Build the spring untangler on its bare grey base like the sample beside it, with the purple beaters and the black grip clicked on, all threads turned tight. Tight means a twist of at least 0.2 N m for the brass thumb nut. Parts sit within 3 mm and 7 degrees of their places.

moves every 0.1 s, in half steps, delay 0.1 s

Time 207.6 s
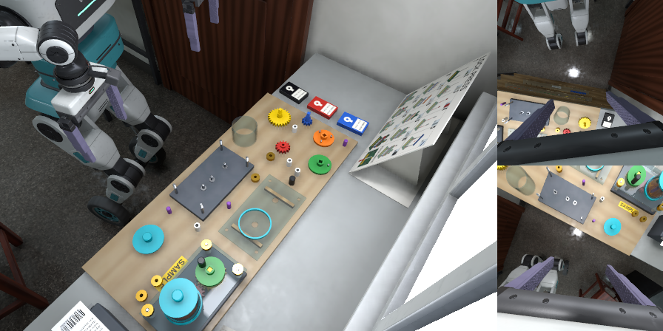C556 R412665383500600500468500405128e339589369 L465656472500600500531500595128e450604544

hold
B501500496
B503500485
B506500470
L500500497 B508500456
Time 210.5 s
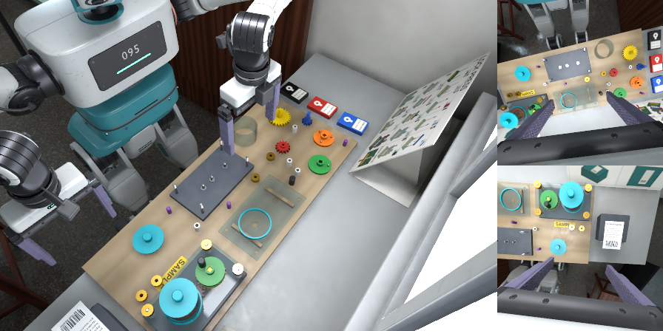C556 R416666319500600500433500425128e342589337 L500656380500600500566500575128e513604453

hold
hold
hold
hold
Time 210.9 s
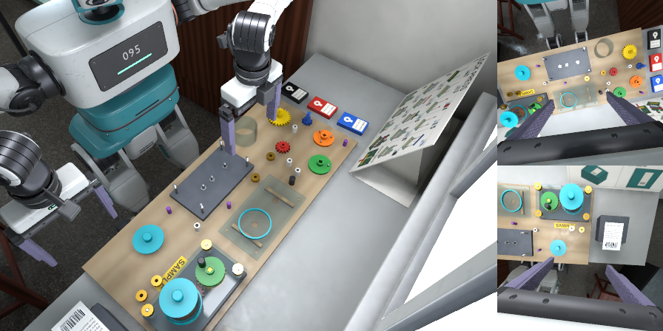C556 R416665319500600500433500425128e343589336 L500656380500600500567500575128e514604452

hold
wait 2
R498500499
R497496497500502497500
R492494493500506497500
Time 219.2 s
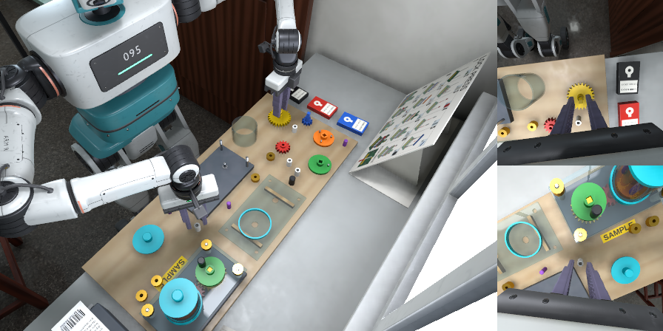C556 R464711349500600499405500469030e397634319 L522712450500600500558500581029e515635524

L500500500
L500498500501500498472
hold
L500500500
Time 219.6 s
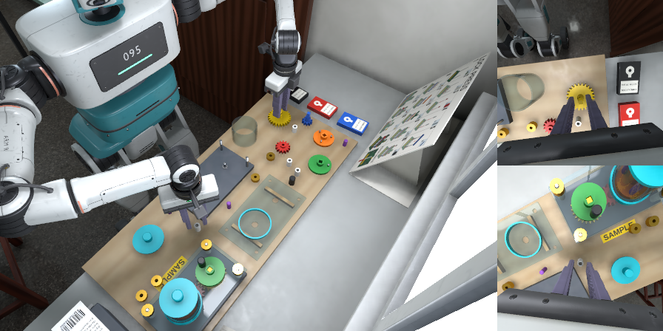C556 R464711349500600499405500469030e397634319 L522713450500600500558500581029e515635524

hold
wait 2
L500498500
L500486500
L498468496
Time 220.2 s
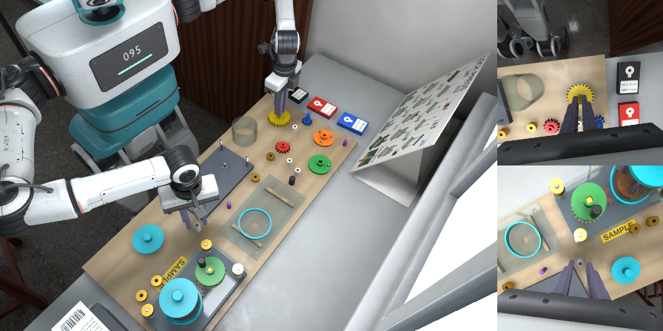C556 R464711349500600499405500469030e397634319 L522713450500600500558499581009e515635524

L486448482e506480487
L472436465
L458440447500502500500
L446456434
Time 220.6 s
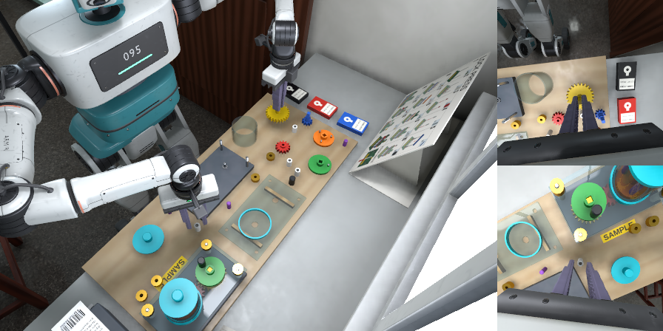C556 R464711350500600499405500469030e397633319 L519702446501600500558499581009e517631521

L443468426
L440476423
L438484422499502502500e524470404
L437492423
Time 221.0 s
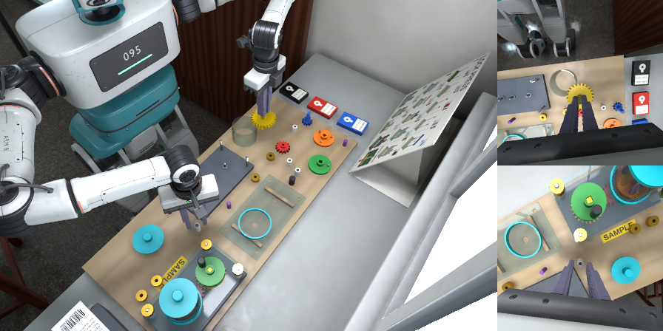C556 R464711349500600499405499469030e397634319 L506694431501600501559499581009e524626503

L438496422
L438502422
L438508422499502502500
L441516424e489494400
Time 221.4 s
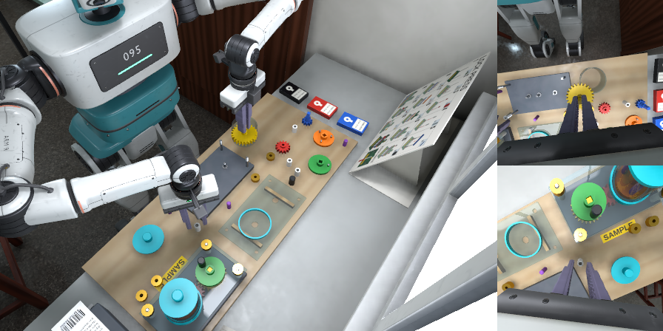C556 R464711349500600499405499469030e397633319 L492693414501600501559499580009e527621479

L452524436
L463530451
L478530473
L492524491
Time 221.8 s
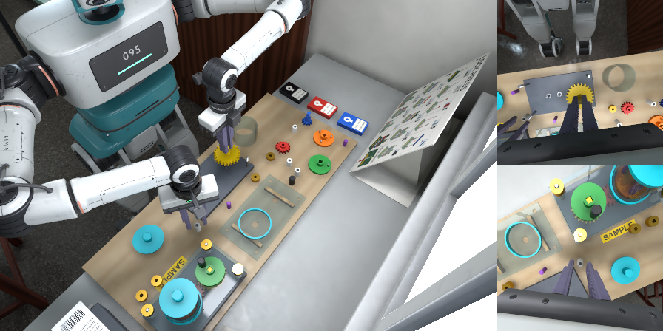C556 R464711349500600499405500469030e397633319 L481698400500600501560499580009e524622460

L498512499
hold
hold
L502504501
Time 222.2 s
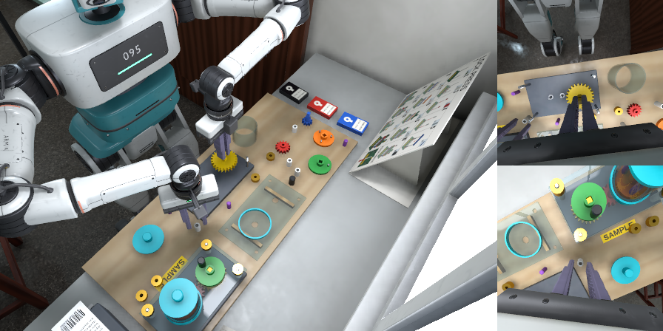C556 R464711349500600499405500469030e397633319 L480702398500600500560500580009e523624458

L500508503
L500508503
L500508500
L500508500
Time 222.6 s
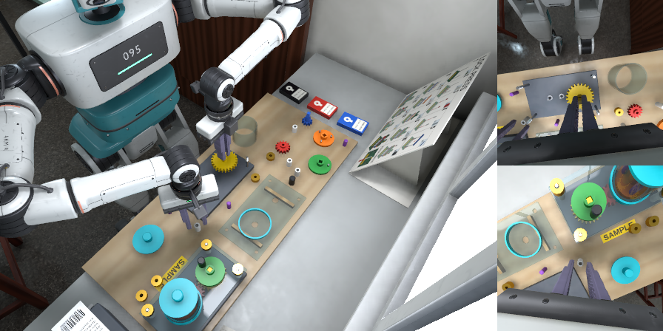C556 R464711349500600499405500469030e397633319 L480703399500600500560500580009e523624458

L500508500
L500508500
L500508500
hold
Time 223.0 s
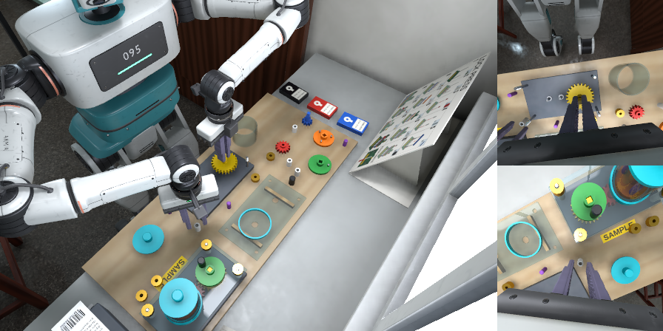C556 R464711349500600499405500469030e397633319 L480705399500600500560500580009e524625458

hold
hold
R498512499501514498500 L500504500
R497522500501528498500 L500510500
R497526500500520500500 L500512500
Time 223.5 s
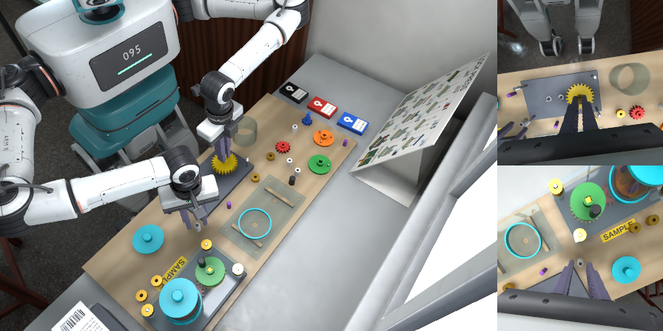C556 R464712349500600500404500473030e396634319 L480706399500600500560500580009e524626458

R500526500 L501510498
R500520500 L501508498
R500512500 L500506500
R501506498 L500504500
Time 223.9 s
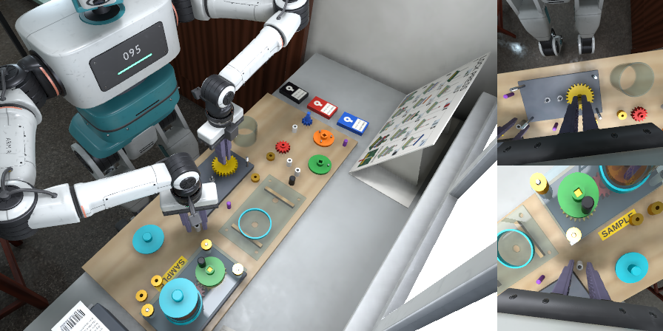C556 R464718349500600500402500481030e397637319 L480708398500600500560500580009e524627458

hold
hold
R502500501500500500470 L500500500500500500513
hold
hold
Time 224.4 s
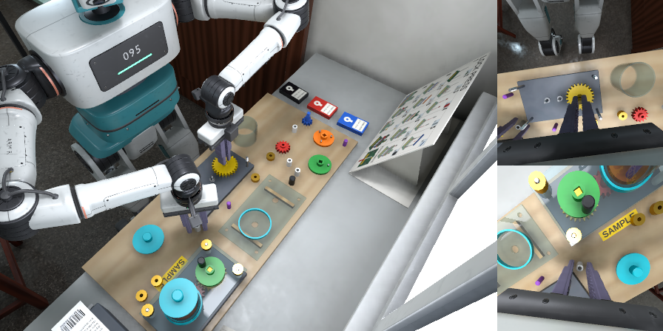C556 R464719349500600500402500481030e397637319 L480708398500600500560500580009e524627458

hold
hold
hold
R498496499 L500498500
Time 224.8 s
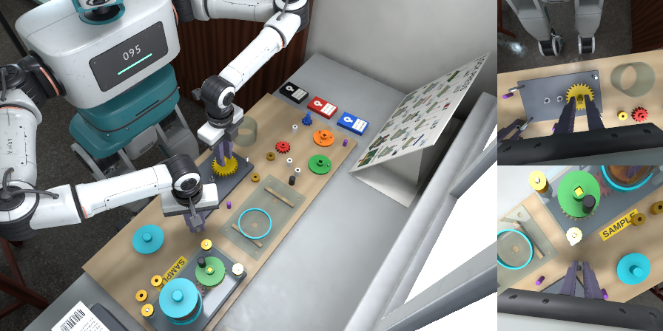C556 R464719349500600500402500481014e397637319 L480708398500600500560500580022e524627458

R500482500 L500484500
R500464503500498500500 L500466500500500500508
R502438513500488500500 L505446504
R506422524500476500500 L516434512
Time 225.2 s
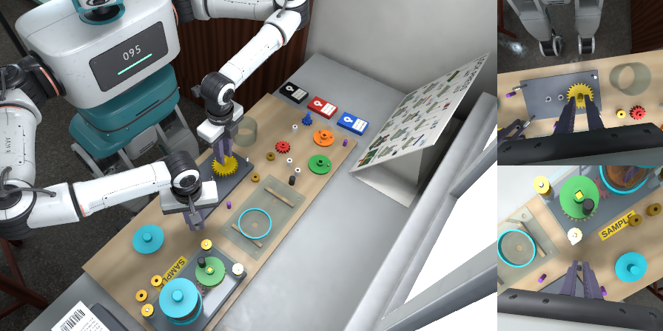C556 R464714350500600500402500481014e397635319 L480705398500600500560500580022e524626458

R508428534500468500500e518458510 L542446531500498500500
R508446536502464501500 L567468551500496500500e512484583
R508466534502466501500 L580488560500494500500
R506486527500472500500 L585502561500494500500
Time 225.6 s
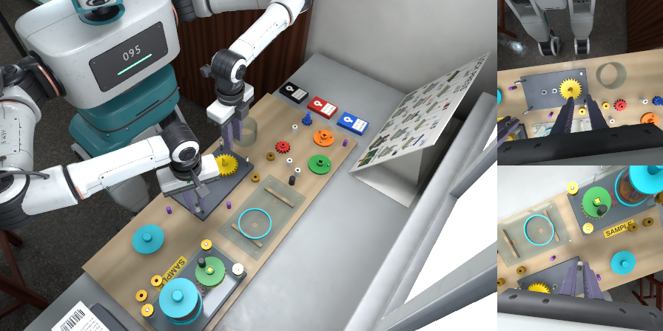C556 R466699356501600500409501459014e399627320 L489693405500600500559500581030e526620470

R504510517500482500500 L586512563500494500500
R503528508500490500500 L586518563501494498500
R502528504 L585522561503494500500
R499518502 L585528561503494500500
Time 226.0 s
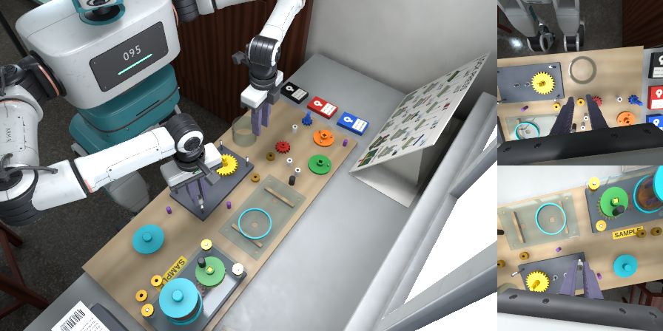C556 R467700360500600500416500445014e402628322 L508695418500600499555501584030e527625492

R500510500 L583534560501494498500e486516565
R500508500 L579540556500494497500e484512558
R500508500 L567544548500494497500
R500508500 L550544536
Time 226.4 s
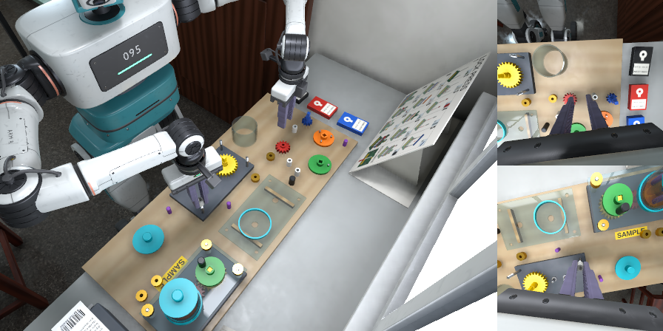C556 R467703360501600500416500445014e402629322 L527703432500600500551500586030e524629506

L531538522
L513526509
R500500500 L503514503500498500500
hold
